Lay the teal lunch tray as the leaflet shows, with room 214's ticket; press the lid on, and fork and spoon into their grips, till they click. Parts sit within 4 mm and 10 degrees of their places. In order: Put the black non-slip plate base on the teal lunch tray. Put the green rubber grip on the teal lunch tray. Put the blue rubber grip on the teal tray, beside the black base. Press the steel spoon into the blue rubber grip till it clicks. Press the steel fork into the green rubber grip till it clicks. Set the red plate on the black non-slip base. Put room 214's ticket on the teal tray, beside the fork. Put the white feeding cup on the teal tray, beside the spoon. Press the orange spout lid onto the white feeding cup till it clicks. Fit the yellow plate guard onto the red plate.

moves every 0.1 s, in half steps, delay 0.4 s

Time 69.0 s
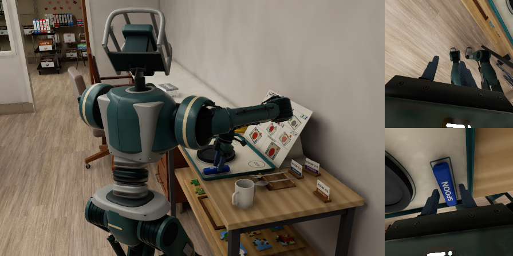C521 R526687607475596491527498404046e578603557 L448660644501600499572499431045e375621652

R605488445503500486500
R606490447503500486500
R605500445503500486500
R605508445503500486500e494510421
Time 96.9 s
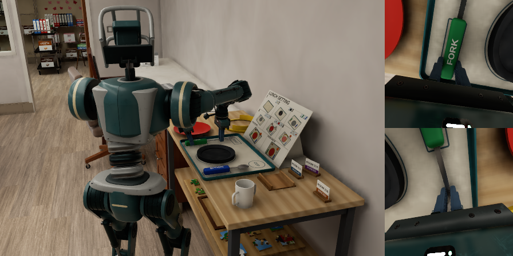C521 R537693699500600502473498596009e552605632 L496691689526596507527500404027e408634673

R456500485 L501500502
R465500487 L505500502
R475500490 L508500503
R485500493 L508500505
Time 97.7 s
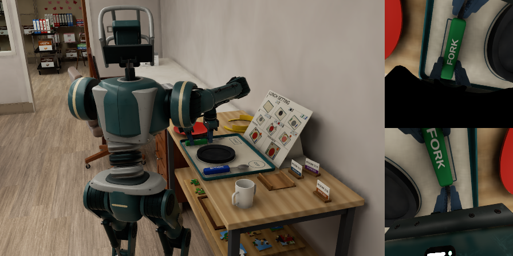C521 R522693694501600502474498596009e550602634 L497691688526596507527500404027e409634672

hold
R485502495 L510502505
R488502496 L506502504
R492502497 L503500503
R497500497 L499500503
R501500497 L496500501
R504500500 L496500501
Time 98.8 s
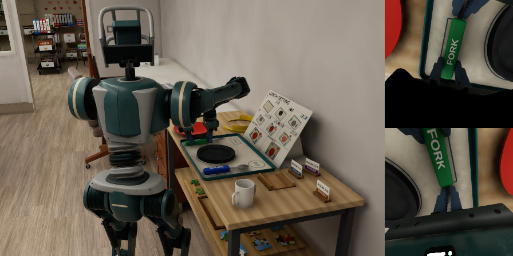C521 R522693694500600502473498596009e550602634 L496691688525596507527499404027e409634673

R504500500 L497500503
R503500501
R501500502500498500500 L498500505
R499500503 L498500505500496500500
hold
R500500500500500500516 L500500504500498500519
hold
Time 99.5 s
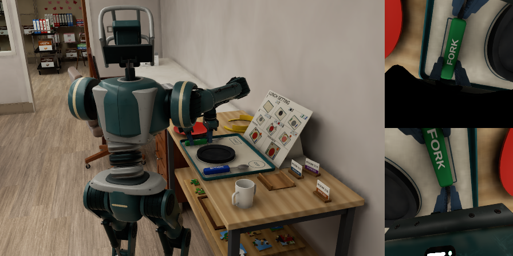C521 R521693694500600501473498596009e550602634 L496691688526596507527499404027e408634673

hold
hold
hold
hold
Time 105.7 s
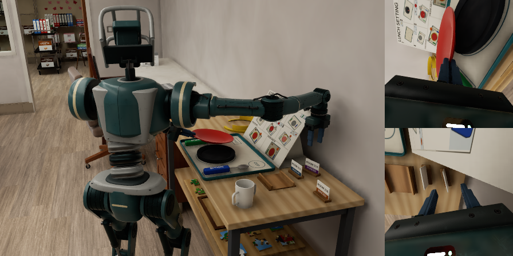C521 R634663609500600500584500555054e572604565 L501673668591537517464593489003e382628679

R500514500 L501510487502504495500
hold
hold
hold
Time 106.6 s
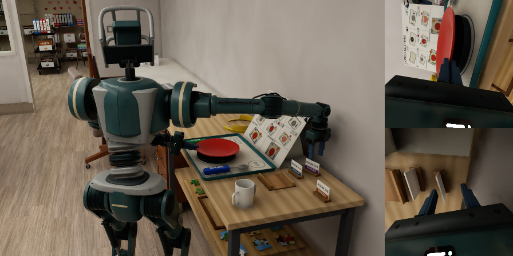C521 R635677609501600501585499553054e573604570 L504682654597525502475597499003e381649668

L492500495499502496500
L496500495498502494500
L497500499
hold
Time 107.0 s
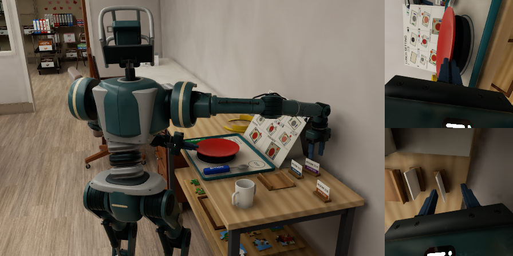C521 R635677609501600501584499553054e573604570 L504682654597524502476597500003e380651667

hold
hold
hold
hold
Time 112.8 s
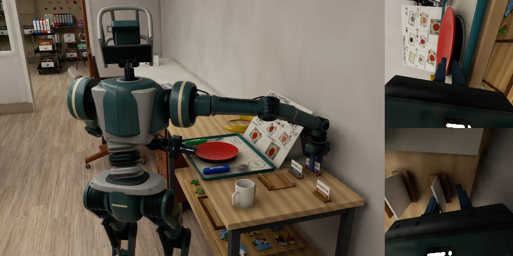C521 R636692608501600500585499553040e573609578 L502686653597523501477597500013e378655663

R496518495
R496512495
R497498497
R499480496
R501460497
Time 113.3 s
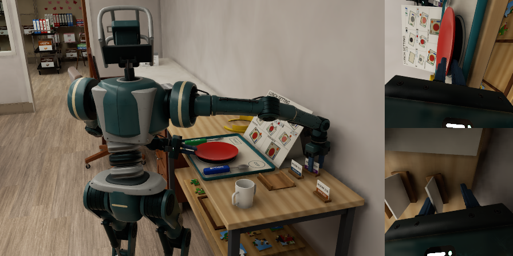C521 R636692608501600500585499553052e573609579 L502686653597523501477597499013e378655663

R500452500
R500452500
R500454500
R500464500
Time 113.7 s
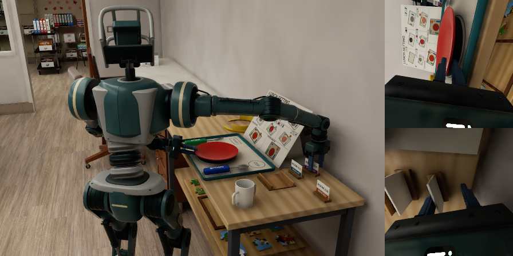C521 R636689607501600500585500553053e573608576 L503686653597524501476597500013e378655663

R500476500
R500488500
R500496500
hold
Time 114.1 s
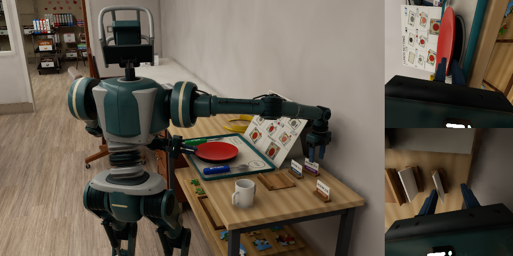C521 R636679608501600500585499553053e573606571 L503686653597523501477597500013e378655663

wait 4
R501502502
hold
R500502500
hold
hold
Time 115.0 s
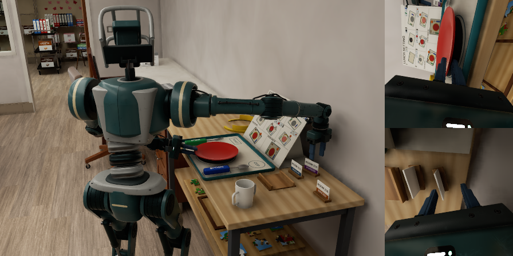C521 R636676607501600500585499553053e573605569 L503686653597523501477597499013e378655663

R500508500
R500518500
R497532499500502500500
R497546499
R497554499500502500500
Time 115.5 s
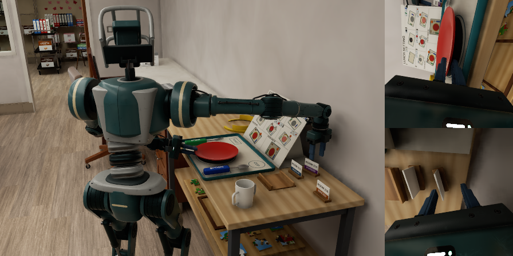C521 R636677608501600500585499553053e573605570 L503686653597523501477597499013e378655663

R498554501
R498546501
R500536500
R500522500
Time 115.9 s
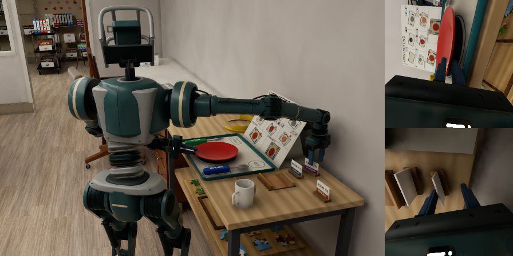C521 R636685607501600500585499552053e573606572 L503686653597524501476597499013e378655663

R500522500500500500460
R501524502500500500460
R501524502499500498460
R506522504500500496460
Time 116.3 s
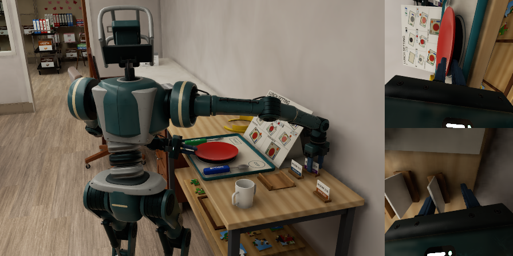C521 R635692607501600500585499552053e573609576 L502686653597523501477597500013e378655663

R504522499501500497465
hold
hold
hold
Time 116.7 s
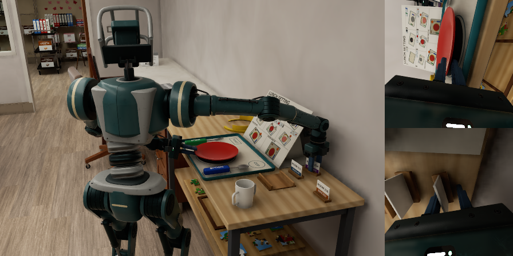C521 R635692607500600499586501552030e573609578 L502686653597523501477597500013e378655663

hold
hold
hold
hold
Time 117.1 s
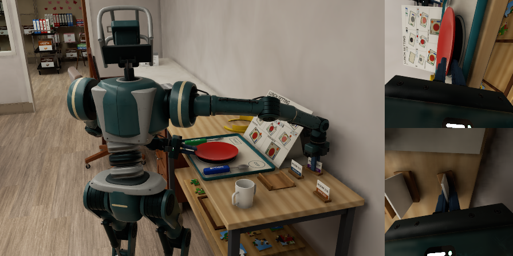C521 R635692607501600500586500551004e573609577 L502686653597523501477597500013e378655663

R501524502500498500540
R501524502500498500540
R497524499500498500540
R499524496500500500537
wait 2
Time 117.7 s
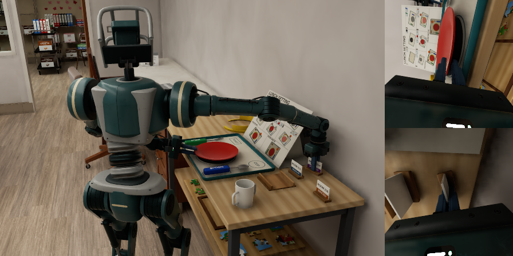C521 R636692607501600500586499552007e573609577 L502686653597523501477597500013e378655663

hold
R499524498
R499520498
R499514498
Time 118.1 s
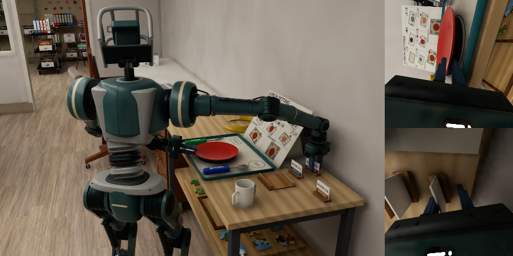C521 R636692607501600500586499551044e573609577 L502686653597523501477597500013e378655663

R499500498
R499482498
R502462499 L503502501
R502452499
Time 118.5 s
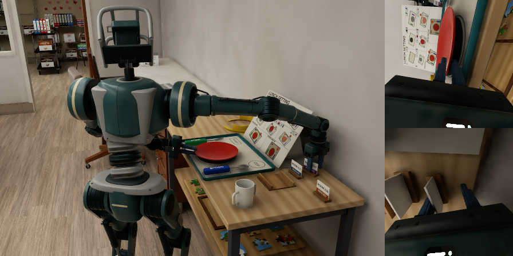C521 R635692607500600500586500552054e573609577 L502686653597523501477597500013e378655663

R500452500
R500456500
R500464500
R500476500
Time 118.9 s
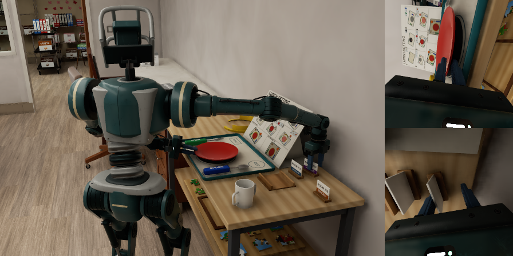C521 R635688607501600500586500552054e573607573 L503686653597524501476597499013e378655663

R500488500
R500496500
hold
hold
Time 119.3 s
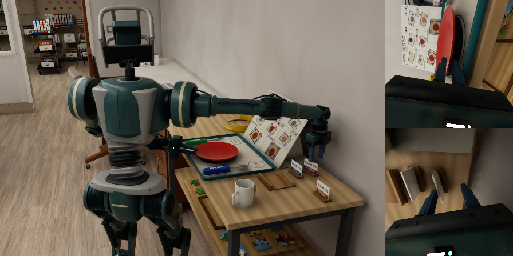C521 R635678607501600500586499552054e573605569 L503686653597524501476597499013e378655663

R499510498
R499518498
R497532499
R497544499
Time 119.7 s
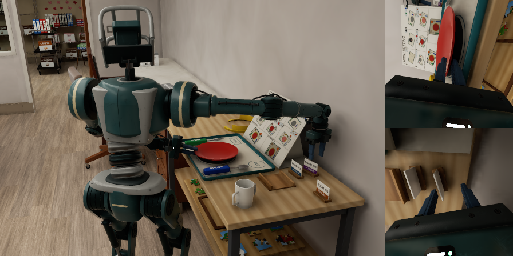C521 R635677607501600500586499552054e573605569 L503686653597524501476597499013e378655663

R497552499
R498554501
R498546501
R498536501
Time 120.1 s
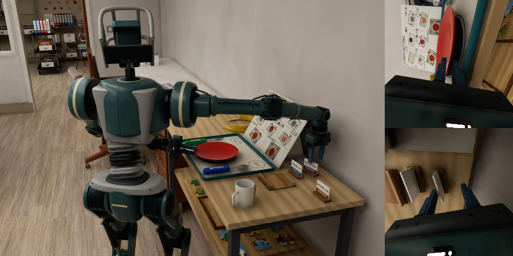C521 R635682607501600500586500552054e573606569 L503686653597524501476597499013e378655663

R500522500
R500518500499500498460e502500510
R500520500499500498460e501498508 Le500502500
R503520501501500497460
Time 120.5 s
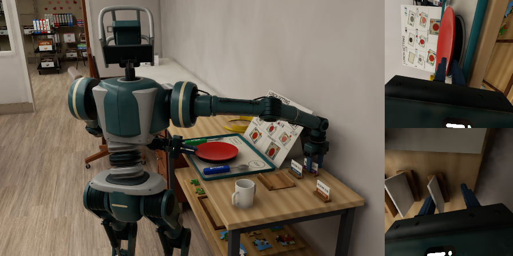C521 R634692607501600500586500552054e573608574 L503686653597524501476597499013e378655663

R508520503501500497460
R504520499499500498467
hold
hold
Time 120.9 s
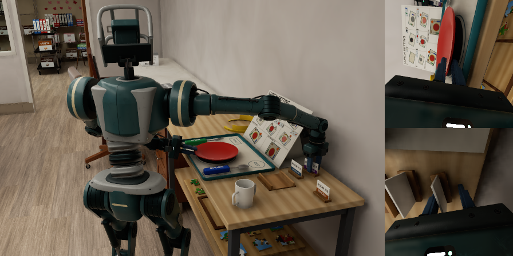C521 R634692606500600499586500551037e573608576 L502686653597523501477597500013e378655662

hold
hold
hold
hold
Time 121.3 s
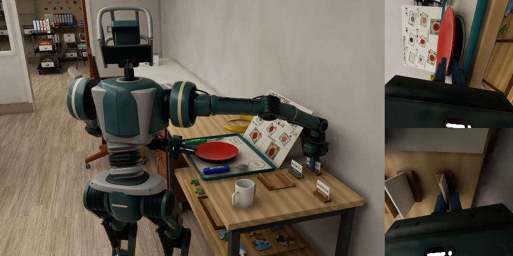C521 R634692607501600499586500551003e573608576 L502686653597523501477597500013e378655663

hold
R503510501 L498502501
R502500499 L494500500
R502478499 L483496500
R499450498500500500500 L472490500
R494426500 L470482501
R492414501 L477474500
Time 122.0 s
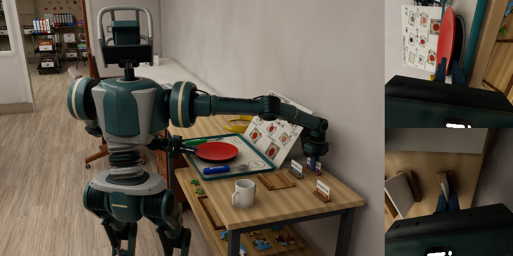C521 R634692607500600499586500551003e573608575 L502686653597523501477597500013e378655663

R490402502 L483464500
R484392504498498501500 L486456503498500501500
R481384505 L486454508491498505500
R478386508500498500500 L480458514483494511500
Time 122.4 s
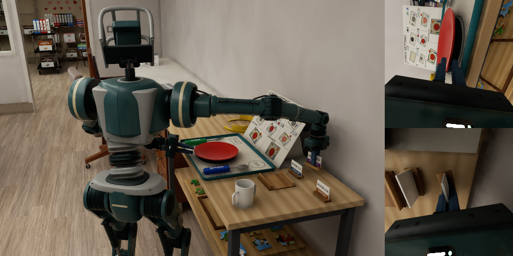C521 R634683607501600499586500552003e573606569 L498684653597524501476597500013e373653664

R464394513501496502500 L466466523472490517500
R448412520499494503500 L452478531462488523500
R425444528498490501500 L442484539457484527500e476386533
R411480536498488501500 L438490540454480530540
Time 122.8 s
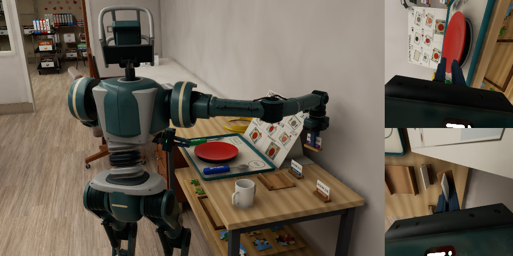C521 R631660608501600499585500552003e572605562 L494675654597525501475597497013e370644670

R401510544500488500500 L438490540454476532540
R396530548501488502500e492516484 L436490541454472532540
R396540552499486503500 L436490541456470531540
R397540556501486502500 L436490539458470531540
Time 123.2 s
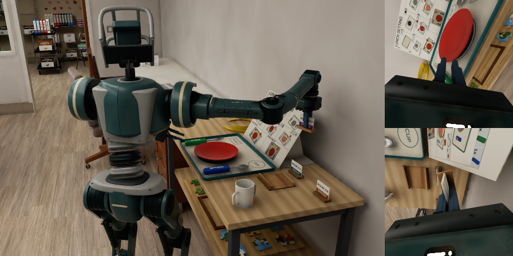C521 R620641612501600499583500556003e571605559 L484669660591540501462587469013e366623678

R399542560501486502500 L436490539461466532540
R406540561501488502500 L438490539464466531540
R433530544499492503500 L455494528476474522540
R461520527499494503500 L475496520488484513532e533444479
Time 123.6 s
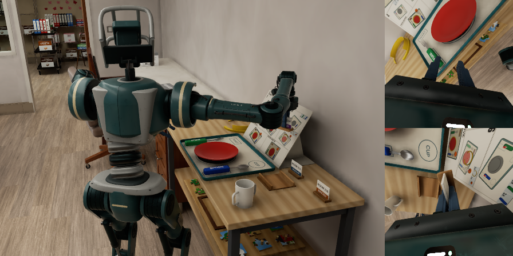C521 R598645622502600499577499564003e570607555 L470667668579561501455560434043e363596679

R475512520501496502500 L486498514493490509500e505482492
R479510517501496502500 L485498512495490508500e482504498
R479510517 L482498509490490508500e468514501
R479508517500498500500 L484498504490492508500e471516502
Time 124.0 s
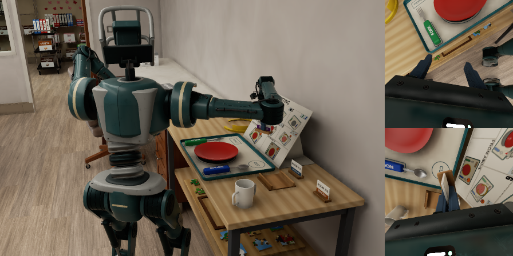C521 R580653633502600499572500570003e571605560 L458665676566576501463533413079e371569673

R480508516500496500500 L487498505492492507500e475514501
R481510518 L486498508492490507500
R471514526500496500500 L477496513489486511500e470516499
R448524550500492500500 L460492524482474520500e456522495
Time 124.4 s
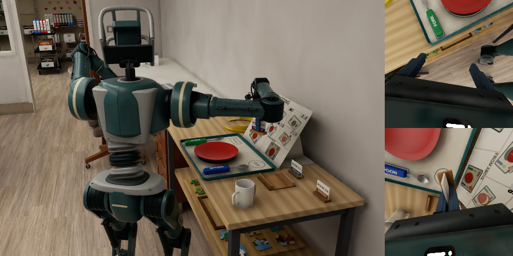C521 R575655637501600499570500572003e572604563 L455664678561579501469526409102e368568672

R427534573500488500500 L441490537476460526500e450526493
R421538585500486500500 L433492543477454530500e455526494
R424538588502486499500 L432494541480452531500e466526496
R430538591503488501500e484484611 L433494538482450532500e474526499
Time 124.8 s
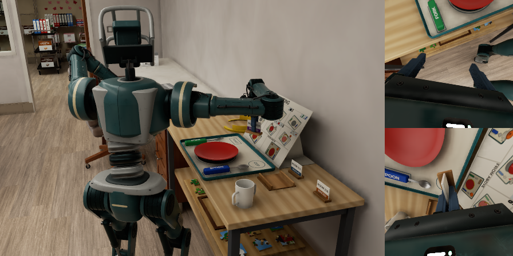C521 R570657641501600499568500573003e573603567 L451664680555583500475517405102e363571672

R431538595501488502500 L431496539484450532500e481526501
R434538596500488500500 L432498541486450531500e492512501
R437540594502488499500 L434498540490450531500e499508503
R441536593503488501500 L441498535494454530500e503506503
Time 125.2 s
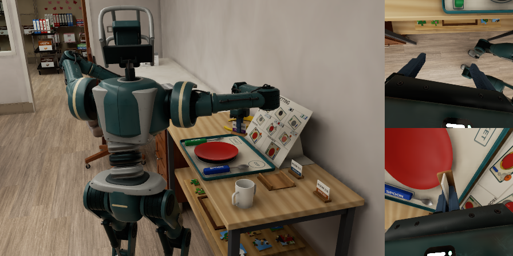C521 R554665658501600499560500580003e573600588 L437662688537593500505498400102e353577671

R449530581501488502500 L451500529496462523500
R463522561500492500500 L465500520497474516500
R480512538502496499500 L481498512500484511500e501502502
R491506516 L493498505
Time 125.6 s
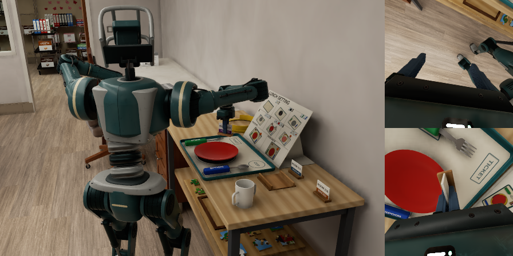C521 R539674679502600498553501585003e566599613 L423661697514599500543493410102e350580671

L498500501
hold
hold
hold
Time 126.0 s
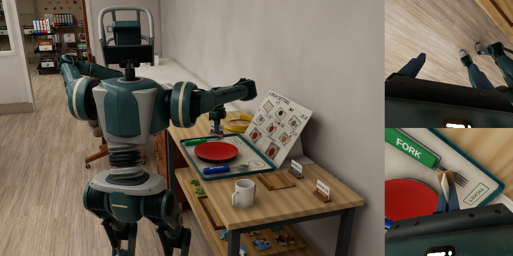C521 R531679692501600498547501588003e557602627 L415661701501600499562498422102e351581671

hold
R502498499
R502496499
hold
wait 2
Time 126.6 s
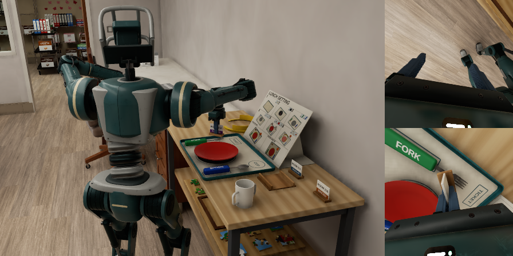C521 R531679693501600499547500588003e557603627 L414661702500600499562499422102e351581671

B501501498
B503504495
B506507491
B509511486
B512515481
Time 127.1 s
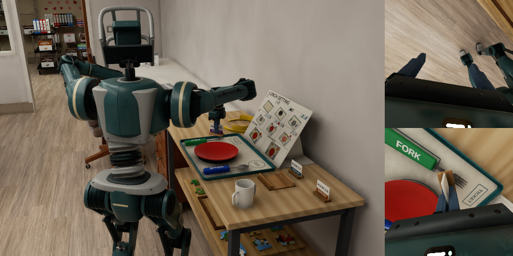C521 R531679693501600499547500588003e557602627 L414661702500600499562499422102e351581671

B515518477
B518521473
B520524469
B522526466
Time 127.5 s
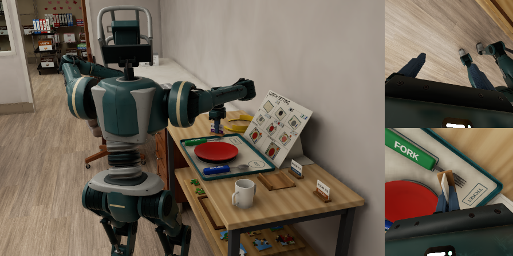C521 R532679693501600499550500587003e556602626 L415661705500600499560499420102e351581676

B525528463
B527531460
B528533457
B529534455
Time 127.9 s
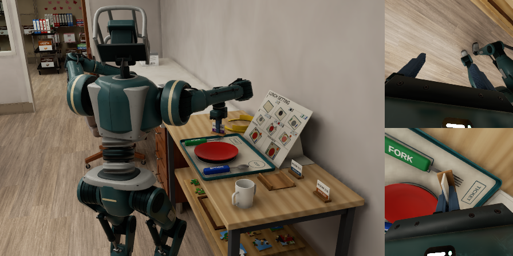C521 R534679695501600499557500582003e552602626 L419661716500600499554499416102e352581692

L500500500 B531535453
B532536453
B533537452
B533537451
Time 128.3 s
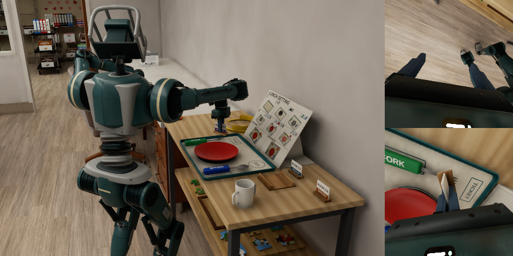C521 R537679697501600499566500575003e547602626 L425661732500600499543499410102e356581716

B533537451
B533537451
B532536452
B531535453
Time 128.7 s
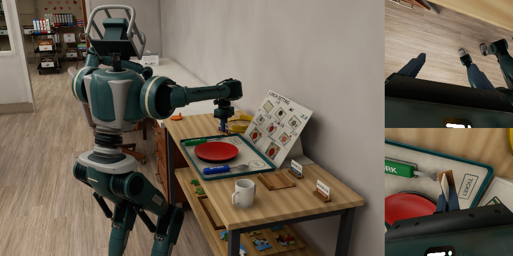C521 R541679698501600499576500565003e541602628 L436661749500600499530499404102e366581744

B530534455
B528532458
B526531460
B525529462
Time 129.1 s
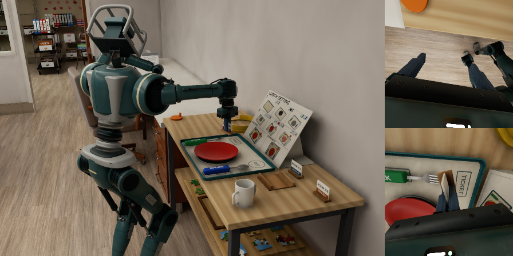C521 R546679700501600499585500553003e535602630 L449661766500600499515499401102e379581771

B523527465
B520524469
B518521473
B515517478
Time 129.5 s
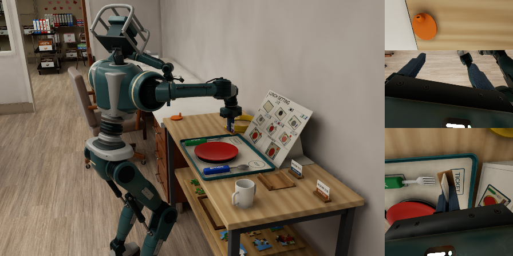C521 R550679700501600498591500541003e531602632 L463661778500600499502499400102e394581792

B512514481
B509511486
B506508490
hold
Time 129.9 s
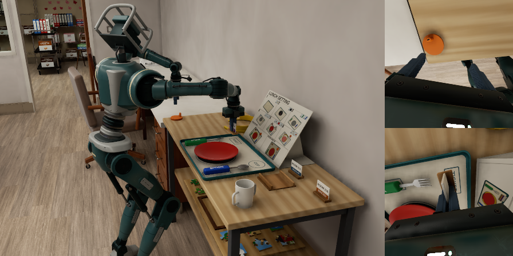C521 R553679700500600498595500532003e527602634 L474661786500600499493499400102e406581807

hold
hold
R501508497
R505518496
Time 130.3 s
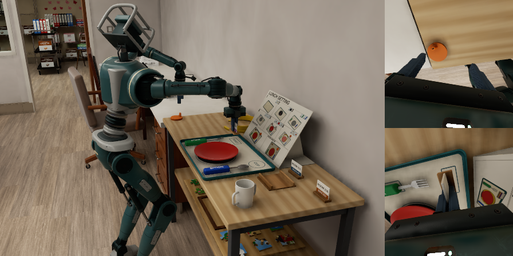C521 R555679700500600498596500528003e526602635 L479661790500600499488499401102e413581814

R508532493499500498500
R508542493
R505542496
R503536497
